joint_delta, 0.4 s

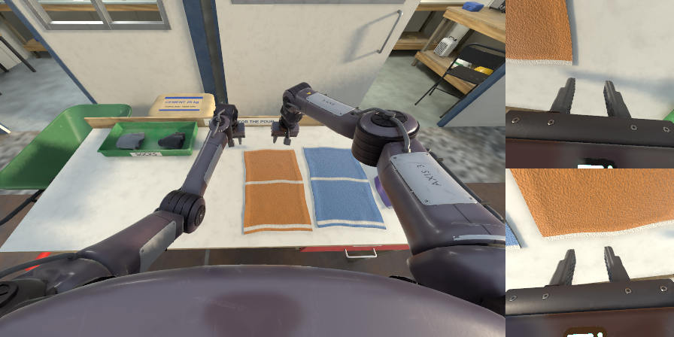R joints 84 10 -104 38 -60 3 121, 706 -127 906, 27 5 -96, -2 100 5, 41. L joints 42 -9 -11 55 5 -82 11, 695 88 906, 27 -5 -96, -2 100 -5, 40. Torso joints 784. Base. Head 0 54. Camera 131 5 1485, 58 0 -82, 0 -100 0

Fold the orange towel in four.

R502492500498496497504500 L496503509506496499495500 B500434500
